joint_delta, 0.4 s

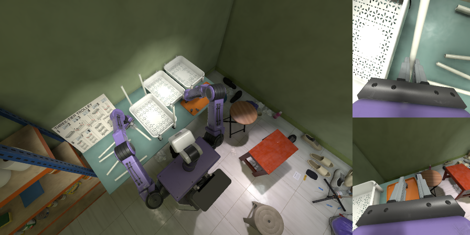R joints 151 24 -12 115 -67 -95 -5, 389 -574 181, -19 -92 -34, -98 20 0, 31. L joints 122 -7 14 60 36 -89 44, 572 69 106, -26 -24 -93, -17 96 -20, 13. Torso joints 666. Base. Camera -21 129 1259, 34 -28 -90, -67 -74 -2

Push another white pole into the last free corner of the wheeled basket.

L487573558497626292671487 B500500500
